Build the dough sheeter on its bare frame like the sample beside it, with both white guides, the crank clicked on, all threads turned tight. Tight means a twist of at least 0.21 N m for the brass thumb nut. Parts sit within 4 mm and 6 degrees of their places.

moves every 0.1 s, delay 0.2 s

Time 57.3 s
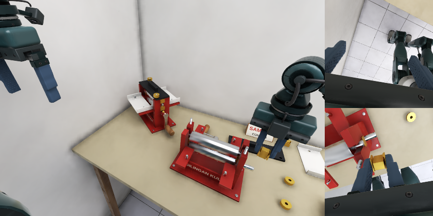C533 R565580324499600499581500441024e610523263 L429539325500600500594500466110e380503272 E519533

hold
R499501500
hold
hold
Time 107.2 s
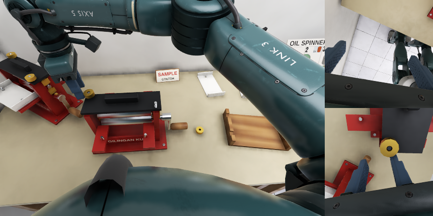C550 R438578334500600500531500405038e512523317 L386533273500600500597500525110e377497202 E485550

R522501508
R520500500
R516501493
R511501485
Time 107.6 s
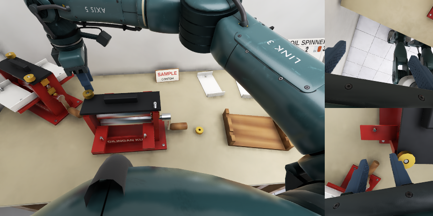C550 R444579340500600501531502405037e517523319 L386533273500600499597500525110e376497202 E485550

R505501481
R495501482
R485501485
R476501486
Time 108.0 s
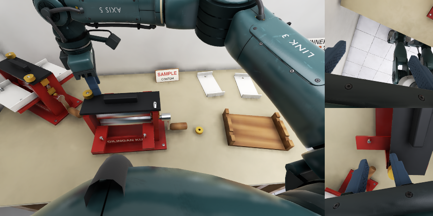C550 R449579336500600502531502405038e523521322 L386533273500600500597500525110e376497202 E485550

R470501491
R477501506
R485501516
R493501524
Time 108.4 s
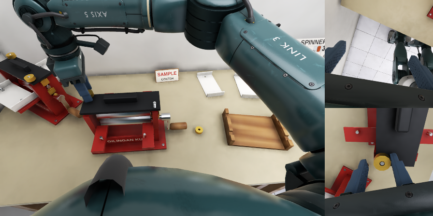C550 R443579330502600501532500405040e517522320 L386533274500600500597500525110e376497202 E485550

R502501526
R512501519
R520501514
R522501506
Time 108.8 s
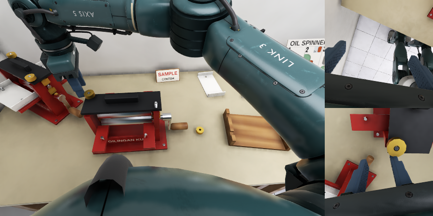C550 R438579336500600500531500405038e512524317 L386533273500600500597500525110e377497202 E485550

R519500501
R515500492
R511500485
R502500481
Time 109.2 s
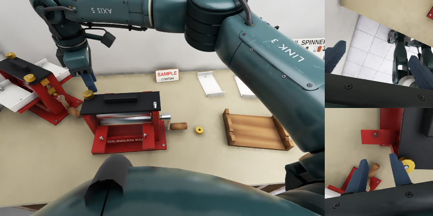C550 R446579340500600502531502405038e519523321 L386533273500600499597500525110e376497202 E485550

R494500482
R485500484
R476500487
R472500496
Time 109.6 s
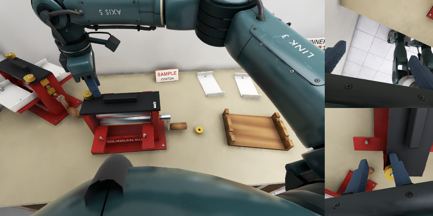C550 R449579335501600502531502405038e522522322 L386533273500600499597500525110e376497202 E485550

R478500506
R485499516
R490499522501497501500
R491499511501476500500
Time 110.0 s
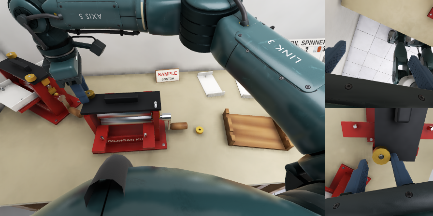C550 R441580330501600500532500405040e515523319 L386533274500600500597500525110e376497202 E485550

R490500491501453500500
R501500476501441500500
R515501471500439499500
R527500484500439499500
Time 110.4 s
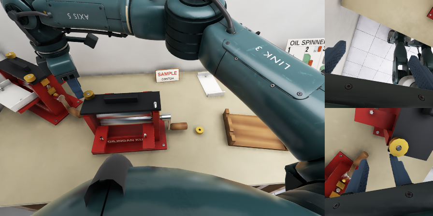C550 R436579333500600501561501421038e509524315 L386533273500600499597500525110e376497202 E485550

R528500500500439499500
R518500513500439499500
R505500515499443499500
R500500510499463499500
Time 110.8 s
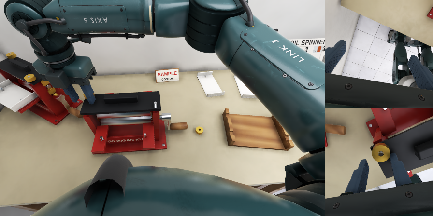C550 R444579326499600501600501497038e520524321 L386533273500600500597500525110e376497202 E485550

R499500504
hold
R500500500
R500500500500500500462
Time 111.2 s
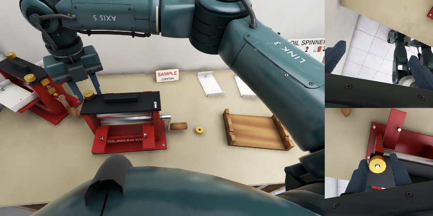C550 R445579330499600500586501550038e521526322 L386533273500600500597500525110e376497202 E485550

R500500500
R500500500500505500500
R501500500501525500500
R502500501501546500500
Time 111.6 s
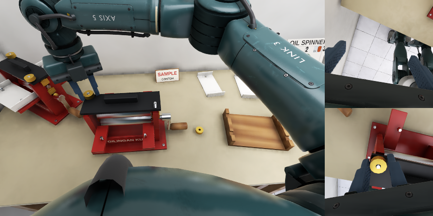C550 R445579330499600500587501550027e521526322 L386533273500600500597500525110e376497202 E485550

R502500501500557500500e500493499
R501500501500560501500
R501500501500560501500
R500500501501559501500
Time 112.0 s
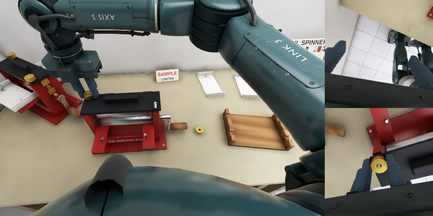C550 R445580330500600500599500487026e521524322 L386533273500600500597500525110e376497202 E485550

R500500501501559501500
R500500501501559501500
R499500501501559501500
R499500502501559501500
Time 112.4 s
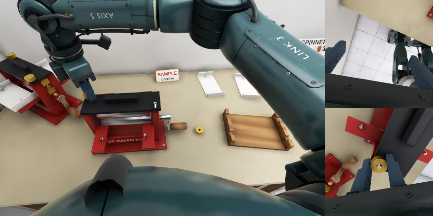C550 R446580330501600500555500416026e520522321 L386533273500600500597500525110e376497202 E485550

R499500502502559501500
R499499503502559501500e499492498
R499499503502559501500
R499499503502560501500
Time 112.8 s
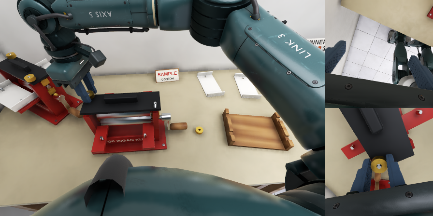C550 R446580329501600500473500404026e520521321 L386533273500600500597500525110e376497202 E485550

R499499504502560501500
R499499504502559500500
R499499505502559500500
R500499505502560500500e498489496
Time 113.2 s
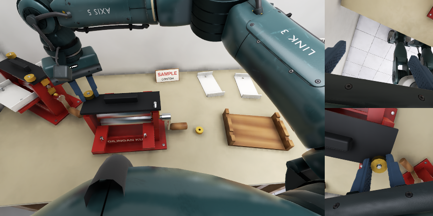C550 R445580329501600499409501458026e520518320 L386533273500600500597500525110e376497202 E485550

R500499505502560500500e499489496
R501499505502556500500e499489496
R501499505502536500500
hold
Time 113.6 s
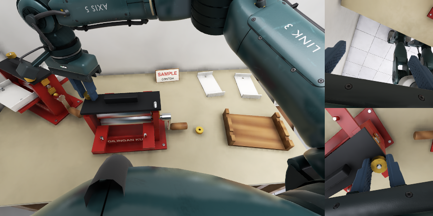C550 R445580329501600498409501540026e519515319 L386533273500600500597500525110e376497202 E485550

hold
hold
hold
R502499504502518500500
R502499504502535500500
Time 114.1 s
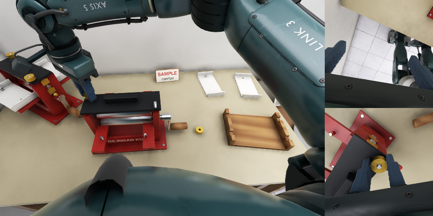C550 R445580329501600498419501559026e519513318 L386533273500600500597500525110e376497202 E485550

R502499504501543500500
R502499504501541500500
R502499504501527500500
hold
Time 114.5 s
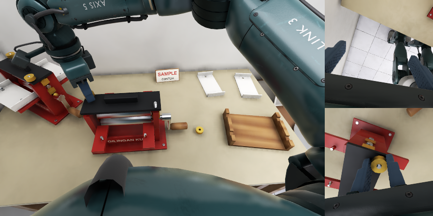C550 R445580329500600499447501585026e519512318 L386533273500600500597500525110e376497202 E485550

R502499503
hold
R502499503501502499511
hold
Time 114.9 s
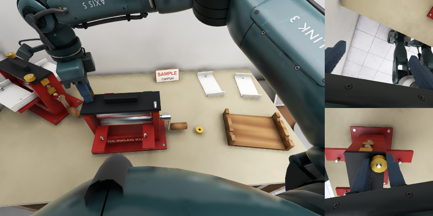C550 R445580329500600499468501595026e519511317 L386533273500600500597500525110e376497202 E485550

R501499501500500500500
R500500500
R500497499500499500500
R502482499500494500500
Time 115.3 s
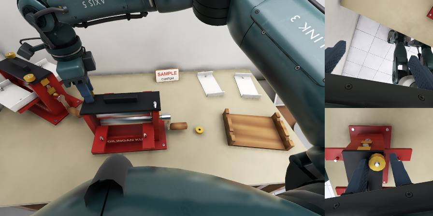C550 R445579330501600500469501595037e519511317 L386533273500600500597500525110e376497202 E485550

R509466498500487500500
R529463498500474500500
R548472498500462500500
R559484500500454499500
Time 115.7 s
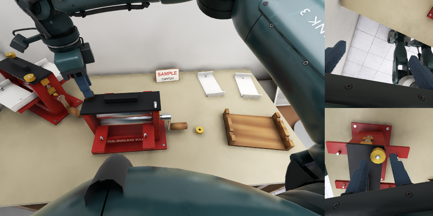C550 R447572330500600500460501592037e521507317 L386533273500600499597500525110e376497202 E485550

R561494502500450499500
R559502502500448499500
R556507502500448499500
R553512502499448499500
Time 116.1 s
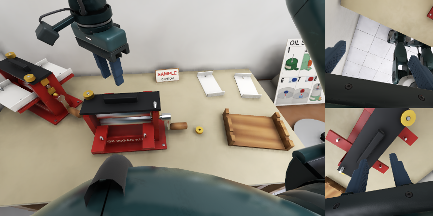C550 R469564329500600500414500551037e544503321 L386533273500600500597500525110e376497202 E485550

R551516502499449499500
R549520501500449499500
R546523501500448499500e544518493
R544529500500448499500
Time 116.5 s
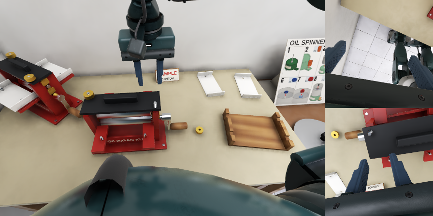C550 R492568330500600500402500478037e567510323 L386533273500600500597500525110e376497202 E485550

R543533499500449499500
R542538498500449499500
R540543497500449499500
R537549496500451499500
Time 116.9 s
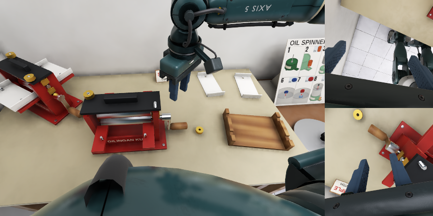C550 R511580330500600501443501417037e586519319 L386533273500600500597500525110e376497202 E485550

R533551496500454499500e524521485
R526544496500464499500
R518532496500476499500
R509517498500488500500
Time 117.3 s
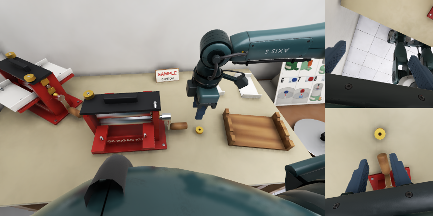C550 R527600329500600501511501401037e599530312 L386533273500600500597500525110e376497202 E485550

R503505500500496500500
hold
hold
R499518499499510500508
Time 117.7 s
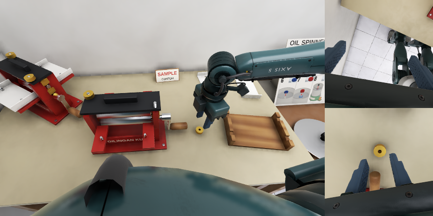C550 R532609327500600501533501406037e603533309 L386533273500600500597500525110e376497202 E485550

R498536499499518500500
R499538499500514500500
R500527499
R500514499
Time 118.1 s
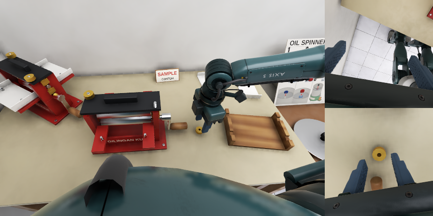C550 R532616327500600500521499402045e601536311 L386533273500600500597500525110e376497202 E485550

hold
hold
hold
R500500500500500500460
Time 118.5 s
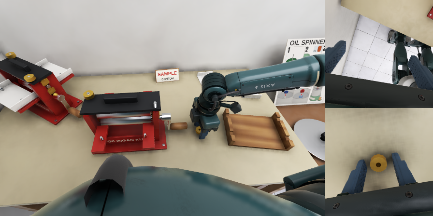C550 R531623327500600500516500401045e600540312 L386533273500600500597500525110e376497202 E485550

R500500500500500500460
R500500500500500500460
R500500500500500500463
hold
hold
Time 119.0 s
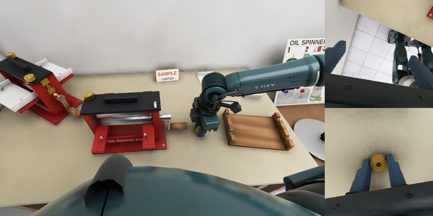C550 R531623327500600500516500401027e600540312 L386533273500600500597500525110e376497202 E485550

R500490500500497500500
R499472499500492500500e504485498
R495457496500482500500
R490450492500470500500
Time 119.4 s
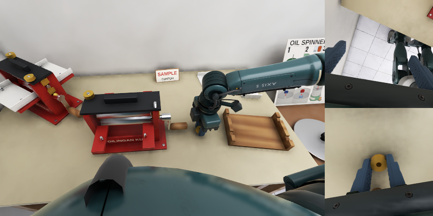C550 R531620327500600500519500402026e600539311 L386533273500600499597500525110e376497202 E485550

R487451490499461500500
R485456491499458499500
R483460491500457499500
R482463492500457499500e485480508
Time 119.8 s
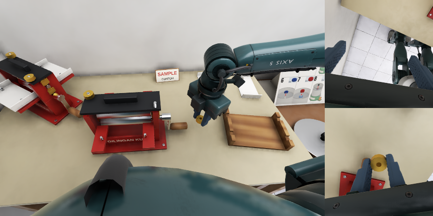C550 R527600324500600500561500421026e601530311 L386533273500600499597500525110e376497202 E485550

R481465493500457500500e485480507
R478466494500458500500
R475467495500458499500
R472469496500458499500
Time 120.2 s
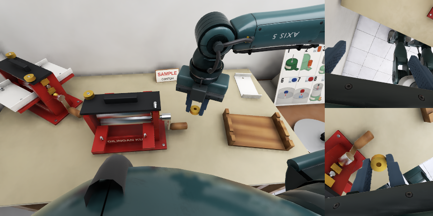C550 R519584321500600501596500472026e595522314 L386533273500600499597500525110e376497202 E485550

R466472498500457499500
R460475500500457500500e461487514
R459482501500463500500e460488512
R463492503500472500500
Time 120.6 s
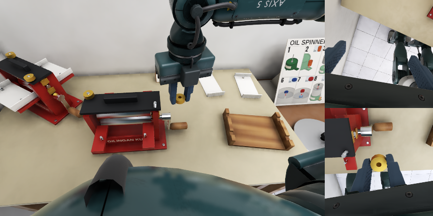C550 R506571319501600501594499533026e584517319 L386532273500600499597500525110e376497202 E485550

R474499503500482500500
R488501502
hold
hold
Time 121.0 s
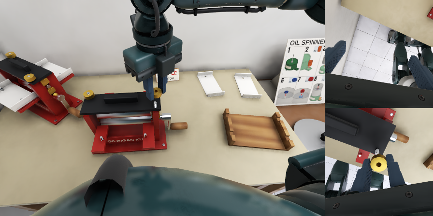C550 R493568320501600501576499565026e569514324 L386533273500600499597500525110e376497202 E485550

hold
R500500500500500500500
R500501500
R500508499499500500500
R499514499
R499513500499500500500
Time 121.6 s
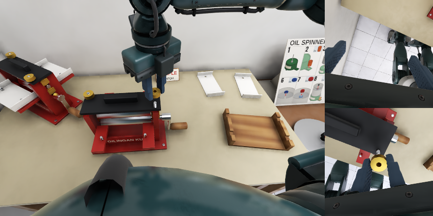C550 R493569320500600501576499565026e568514324 L386533273500600500597500525110e376497202 E485550

R500509500
R500509500
R500509500
R500506500
